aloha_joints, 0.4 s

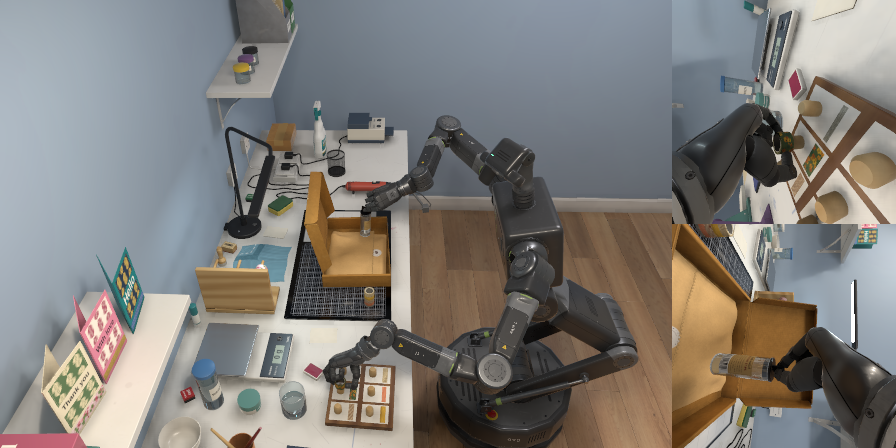R joints 121 55 -104 130 32 -59 25, 553 -170 207, 73 -34 -60, 53 83 17, 0, tips 16 40 124, 17 52 126, 6 45 64, -10 43 57, -22 42 52. L joints 56 58 -37 91 36 -65 -3, 619 474 44, 16 52 -84, -96 27 -2, 16, tips 17 -25 106, 17 -67 108, 6 -45 63, -10 -43 56, -22 -42 51. Torso joints 169. Base. Camera 494 1442 1436, 8 -78 -63, -100 -7 -5
[0.970, 1.016, -0.646, 1.587, 0.621, -1.127, -0.048, 0.16, 0.017, -0.025, 0.106, 0.017, -0.067, 0.108, 0.006, -0.045, 0.063, -0.010, -0.043, 0.056, -0.022, -0.042, 0.051, 2.106, 0.965, -1.819, 2.273, 0.567, -1.027, 0.441, 0.00, 0.016, 0.040, 0.124, 0.017, 0.052, 0.126, 0.006, 0.045, 0.064, -0.010, 0.043, 0.057, -0.022, 0.042, 0.052, 0.169, 0.000, 0.000, 0.000]

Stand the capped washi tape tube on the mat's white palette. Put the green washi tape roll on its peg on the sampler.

[0.927, 1.007, -0.652, 1.570, 0.589, -1.077, -0.027, 0.01, 0.017, -0.029, 0.104, 0.018, -0.061, 0.105, 0.007, -0.044, 0.063, -0.010, -0.043, 0.056, -0.022, -0.042, 0.051, 2.106, 0.965, -1.819, 2.273, 0.567, -1.028, 0.441, 0.00, 0.017, 0.048, 0.122, 0.017, 0.046, 0.124, 0.006, 0.045, 0.064, -0.010, 0.043, 0.057, -0.022, 0.042, 0.052, 0.169, 0.000, 0.000, 0.000]
